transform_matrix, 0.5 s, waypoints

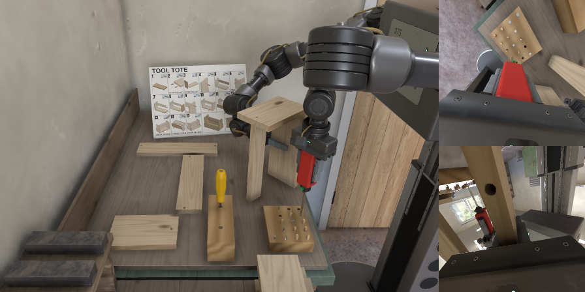R 378 -123 159, -64 77 0, -77 -64 0, 18. L 377 104 209, -1 0 -100, 60 -80 0, 42. Base. Camera 663 853 741, -5 -86 -51, -100 6 1
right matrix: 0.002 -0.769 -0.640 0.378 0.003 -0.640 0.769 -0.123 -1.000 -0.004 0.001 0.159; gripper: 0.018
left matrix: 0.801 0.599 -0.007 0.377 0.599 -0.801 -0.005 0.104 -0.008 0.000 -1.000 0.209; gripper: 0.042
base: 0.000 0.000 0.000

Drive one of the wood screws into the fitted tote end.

right matrix: 0.005 -0.769 -0.639 0.378 0.008 -0.639 0.769 -0.123 -1.000 -0.009 0.003 0.159; gripper: 0.000
left matrix: 0.801 0.598 -0.008 0.377 0.598 -0.801 -0.005 0.104 -0.009 -0.001 -1.000 0.214; gripper: 0.032
